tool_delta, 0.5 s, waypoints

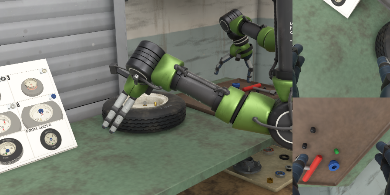R 345 410 1644, -22 94 28, -94 -28 21, 120, tips 0 -69 146, 12 68 146, -12 68 147. L -84 353 1050, -46 81 37, 37 -20 91, 126, tips 0 75 146, 12 -74 146, -12 -74 146. Base. Camera 505, -1 29 96, 100 4 0

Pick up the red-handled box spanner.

R402420510501501411499i500500500m500499500 L500500499500501500500t500499500i500500500m500500500 B500501500
